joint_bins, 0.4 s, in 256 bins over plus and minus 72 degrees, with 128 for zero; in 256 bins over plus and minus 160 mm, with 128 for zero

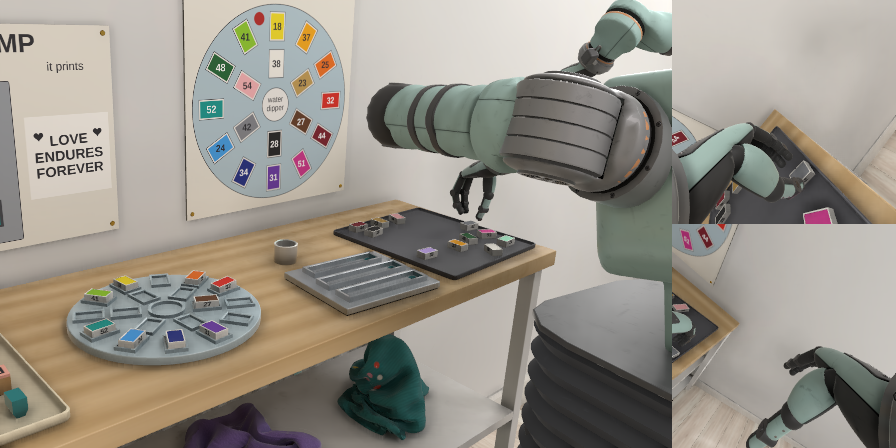R joints 84 91 -51 124 -130 91 -148, 506 -269 1009, 0 0 -100, 100 0 0, 81, tips 13 -10 103, 18 89 104, 3 90 105. L joints 97 19 -80 92 78 -107 133, 524 -88 840, 4 1 -100, -100 -6 -4, 25, tips 13 -21 105, 17 -58 105, 4 -58 105. Torso joints 166. Base. Camera -345 805 1199, 79 -53 -31, -55 -84 5

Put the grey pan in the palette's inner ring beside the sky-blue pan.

128 128 128 128 128 128 128 255 128 128 128 128 128 128 128 128 128 125 127 126 127 123 130 129 78 128 128 128 128 128 128 128 128 128 128 128 128 128
